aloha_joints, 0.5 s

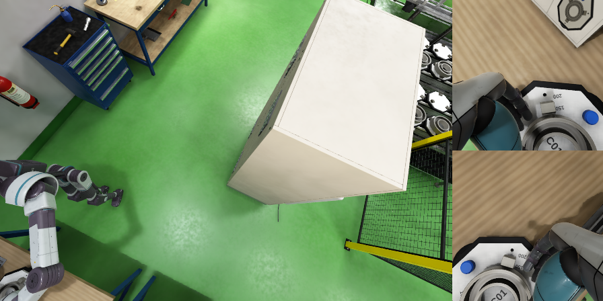R joints 79 34 -64 100 68 -92 147, 720 -30 156, 8 71 -69, 8 -70 -71, 47, tips 21 14 153, 29 87 153, 8 75 148. L joints 117 40 -119 89 105 -60 112, 751 144 140, -18 -69 -70, -29 -64 71, 47, tips 21 -14 153, 30 -88 154, 8 -76 148. Torso joints 523. Base. Camera -67 1222 1769, -32 3 -95, -21 97 11
[2.037, 0.701, -2.076, 1.551, 1.838, -1.048, 1.956, 0.40, 0.021, -0.014, 0.153, 0.030, -0.088, 0.154, 0.008, -0.076, 0.148, 1.372, 0.601, -1.109, 1.743, 1.184, -1.604, 2.567, 0.39, 0.021, 0.014, 0.153, 0.029, 0.087, 0.153, 0.008, 0.075, 0.148, 0.523, 0.000, 0.000, 0.000]

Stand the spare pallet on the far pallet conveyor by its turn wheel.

[2.109, 0.859, -2.133, 1.821, 1.500, -0.865, 2.127, 0.57, 0.022, -0.014, 0.153, 0.030, -0.103, 0.154, 0.006, -0.102, 0.154, 1.312, 0.681, -1.063, 1.683, 1.191, -1.269, 1.897, 0.57, 0.021, 0.013, 0.153, 0.030, 0.102, 0.154, 0.005, 0.102, 0.154, 0.523, 0.000, 0.000, 0.000]
